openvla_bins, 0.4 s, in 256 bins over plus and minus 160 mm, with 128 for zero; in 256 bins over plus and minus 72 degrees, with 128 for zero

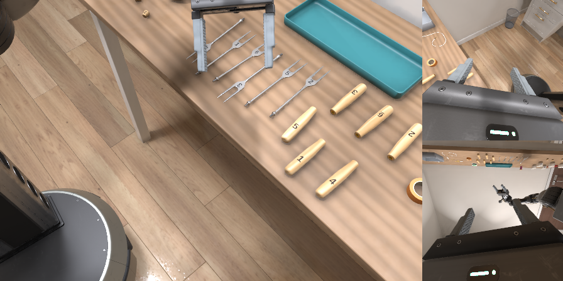R -332 210 355, 75 -47 46, -66 -43 62, 85. L 34 -113 565, 4 99 12, -98 2 18, 84. Camera 664, -5 -54 -84

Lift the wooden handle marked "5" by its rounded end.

168 107 143 108 132 118 172 147 139 154 153 141 132 167
